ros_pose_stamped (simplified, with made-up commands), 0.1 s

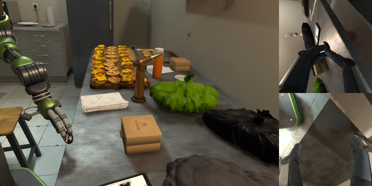R 600 -221 825, 0 0 -100, 100 0 0, 126, tips 0 -75 146, 12 74 147, -12 74 147. L 419 196 863, 90 -6 -43, -42 13 -90, 0, tips 0 6 144, 12 -4 146, -12 -4 146. Camera 889 -74 1271, -50 74 -45, 81 58 6
right_pose: {position: {x: 0.5995, y: -0.2211, z: 0.8249}, orientation: {x: -0.707, y: -0.707, z: 0.001, w: 0.001}}
right_gripper: {position: 0.1261}
right_thumb: {thumb_x: 0.0000, thumb_y: -0.0748, thumb_z: 0.1456}
right_index: {index_x: 0.0115, index_y: 0.0736, index_z: 0.1467}
right_middle: {middle_x: -0.0115, middle_y: 0.0736, middle_z: 0.1467}
left_pose: {position: {x: 0.4193, y: 0.1958, z: 0.8626}, orientation: {x: -0.545, y: 0.648, z: -0.370, w: 0.382}}
left_gripper: {position: 0.0000}
left_thumb: {thumb_x: 0.0000, thumb_y: 0.0058, thumb_z: 0.1438}
left_index: {index_x: 0.0115, index_y: -0.0040, index_z: 0.1463}
left_middle: {middle_x: -0.0115, middle_y: -0.0038, middle_z: 0.1456}

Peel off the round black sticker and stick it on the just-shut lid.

right_pose: {position: {x: 0.5992, y: -0.2210, z: 0.8250}, orientation: {x: -0.707, y: -0.707, z: 0.000, w: 0.000}}
left_pose: {position: {x: 0.4678, y: 0.2000, z: 0.8751}, orientation: {x: -0.489, y: 0.720, z: -0.364, w: 0.333}}
left_thumb: {thumb_x: 0.0000, thumb_y: -0.0034, thumb_z: 0.1391}
left_index: {index_x: 0.0115, index_y: 0.0053, index_z: 0.1421}
left_middle: {middle_x: -0.0115, middle_y: 0.0026, middle_z: 0.1419}
